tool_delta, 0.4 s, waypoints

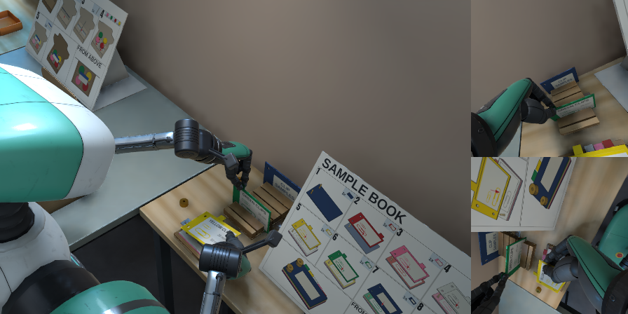R 27 936 757, -15 28 95, 38 90 -21, 0, tips 16 39 124, 21 52 126, 4 51 125, -13 48 122, -27 49 109. L 49 907 897, 19 98 -5, -68 9 -73, 0, tips 15 -40 125, 17 -52 126, 6 -44 65, -10 -42 58, -22 -41 52. Base. Camera 1000, 3 68 74, 100 -4 0

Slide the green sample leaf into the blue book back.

R495510502500501500500t500510496i499492497m500499500r500498499l500501500 L500500500t501490497i501508498m500500500r500501501l501501501 B500500500
